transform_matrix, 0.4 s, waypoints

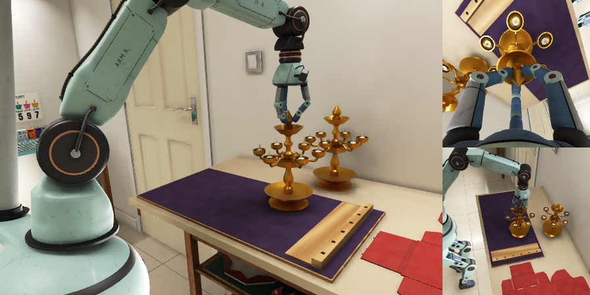R 485 -208 276, -3 0 -100, -29 96 1, 20, tips 0 -15 146, 18 9 147, -17 9 146. Base. Camera -299 -571 418, 76 60 -25, 60 -79 -6
matrix: -0.957 -0.287 -0.030 0.485 -0.287 0.958 -0.003 -0.208 0.029 0.006 -1.000 0.276; gripper: 0.020; thumb: 0.000 -0.015 0.146; index: 0.018 0.009 0.147; middle: -0.017 0.009 0.146
base: 0.000 0.000 0.000

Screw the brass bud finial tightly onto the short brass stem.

matrix: -0.784 0.621 -0.018 0.482 0.620 0.784 0.022 -0.208 0.027 0.006 -1.000 0.275; gripper: 0.019; thumb: 0.001 0.009 0.131; index: -0.022 -0.009 0.115; middle: 0.020 -0.005 0.119
base: -0.001 0.000 0.000
